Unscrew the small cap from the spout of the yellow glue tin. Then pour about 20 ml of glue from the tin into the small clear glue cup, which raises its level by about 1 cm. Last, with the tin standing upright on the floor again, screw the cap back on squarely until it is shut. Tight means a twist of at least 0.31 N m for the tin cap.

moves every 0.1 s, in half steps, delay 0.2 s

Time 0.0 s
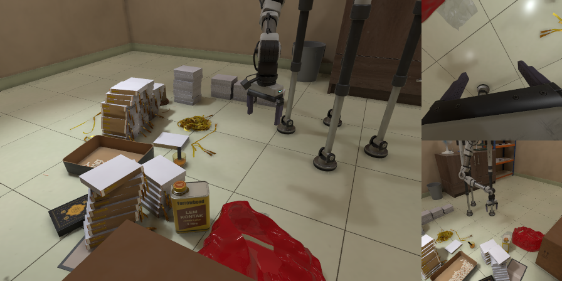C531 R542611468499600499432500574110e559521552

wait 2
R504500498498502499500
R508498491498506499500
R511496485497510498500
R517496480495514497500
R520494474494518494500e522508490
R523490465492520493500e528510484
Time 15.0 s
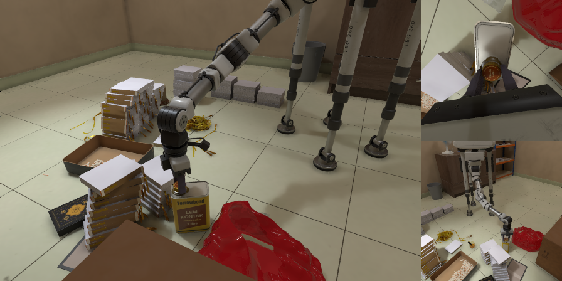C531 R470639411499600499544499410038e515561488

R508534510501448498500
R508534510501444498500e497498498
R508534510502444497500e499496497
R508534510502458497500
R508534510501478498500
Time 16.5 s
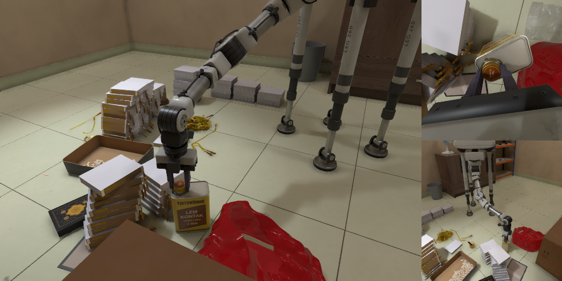C531 R470639411499600499600501502038e513558488

R502512504501398498500e494486494
R502512504501398498500
R502514504501400498500
R502514504501400498500
R502514504501398498500
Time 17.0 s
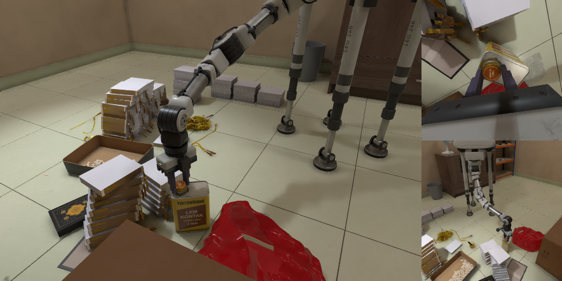C531 R470639411499600499560501580038e511555488

R502514504501398498500
R502514504501400498500
R502514504501402498500e496492495
R502514504501416498500
R502514504501436498500
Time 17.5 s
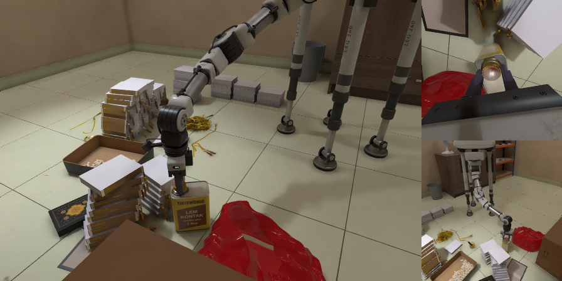C531 R470639411499600500474500597038e510554488

R502514504501464498500
R502514504501486498500
R503514502501496498500
hold
R502512501501500498524
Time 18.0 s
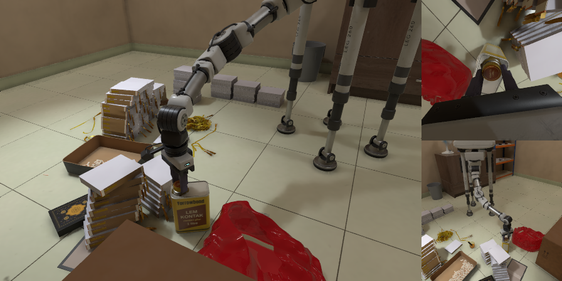C531 R470639411499600500439500579038e510553488

R502508501
R502502501
R500500500
R498494499500504500500
R500498500500524500500
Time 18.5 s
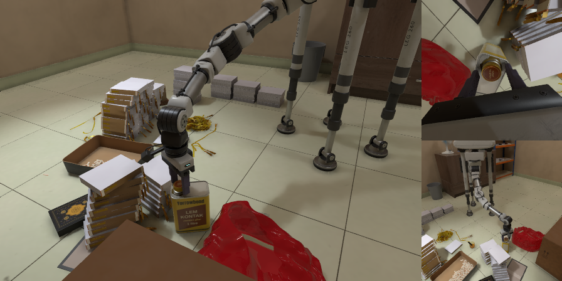C531 R470639411500600500439500579062e510553488

R500500500500548500500
R500502500500572500500
R502502501502590501500
R500500500502600501500e503502499
R501500498502600501500
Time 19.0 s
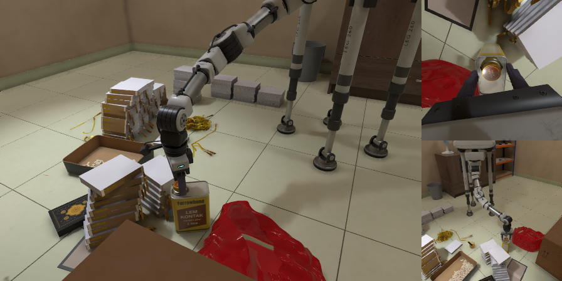C531 R470639412500600500484500599062e510554488

R498500499502600501500
R500500500500602500500
R499500502500602500500
R499500502502600501500e502504501
R500500500502600501500
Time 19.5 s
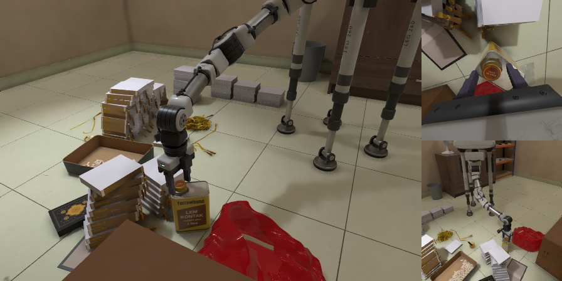C531 R470639411500600500570500572062e512556488

R501500498502602501500
R501502498502602501500
R500502500502600501500
R500500500502600501500e505502503
R500500500502600501500
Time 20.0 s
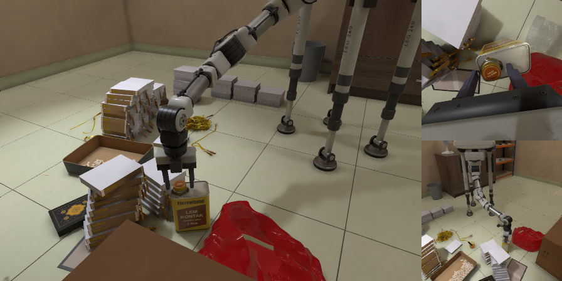C531 R470639411500600500599500488062e513558488

R500500500502600501500
R502502501500598500500
R500500500500584500500
R499500502502564501500
R500500500502536501500
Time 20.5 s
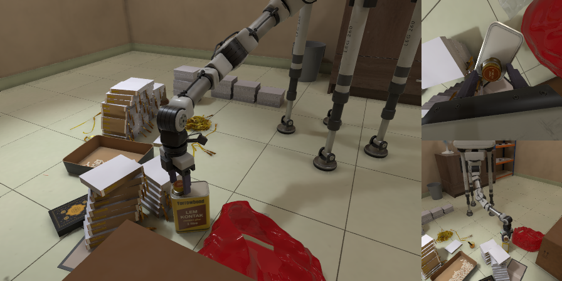C531 R470639411501600500554499416062e515560488

hold
hold
hold
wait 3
R500500500500500500460
R500500500500500500460
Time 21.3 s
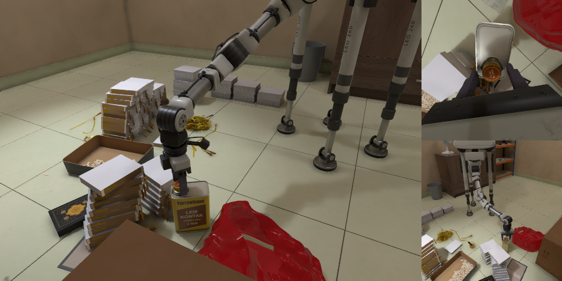C531 R470639411500600500541500409062e515560487

R500500500500500500460
hold
R500500500500500500460
R500500500500500500460
R500500500500500500490
R500500500500500500490
R502504501500492500490
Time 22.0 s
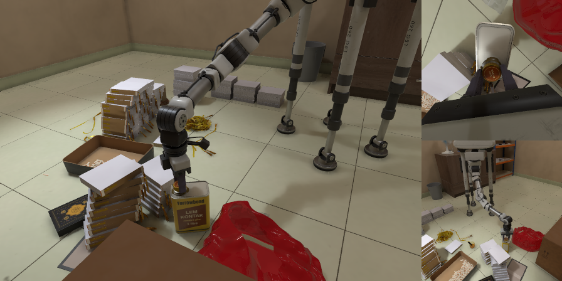C531 R470639411500600500541500409038e515560487

R502508501500476500500
R503510502500458500500
R503510502498440499500e494496506
R503512502498422499500e493494505
R503512502498410499500e493496505
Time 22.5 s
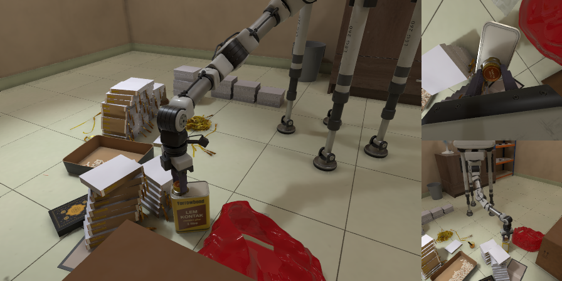C531 R470639411500600500564500423038e514559488

R503512502498404499500
R503512502499402497500
R503512502498400496500
R503512502498400496500
R505512503499402497500
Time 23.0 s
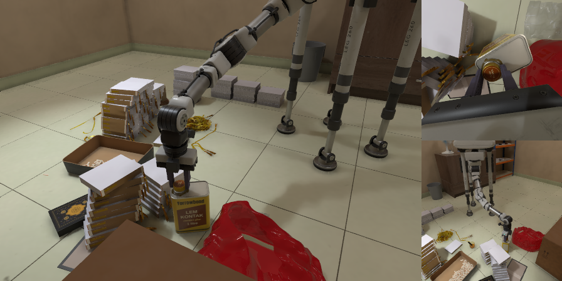C531 R470638411499600500600501498038e513558488

R505512503500402496500e497490498
R505512503500402496500e495488497
R505512503500402496500
R505512503500400496500
R505512503500400496500
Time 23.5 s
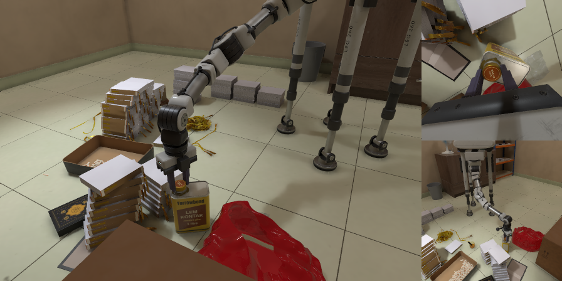C531 R470638411498600499565501576038e511555489

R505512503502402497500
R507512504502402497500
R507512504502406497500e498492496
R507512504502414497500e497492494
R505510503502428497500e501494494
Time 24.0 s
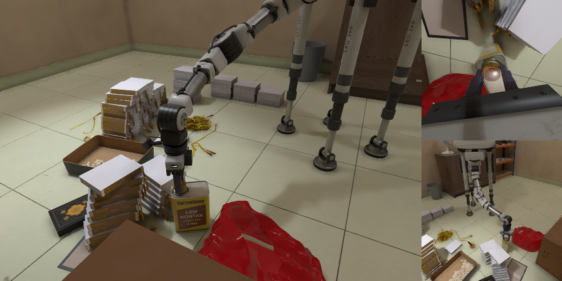C531 R470638411499600499483501598038e510554489

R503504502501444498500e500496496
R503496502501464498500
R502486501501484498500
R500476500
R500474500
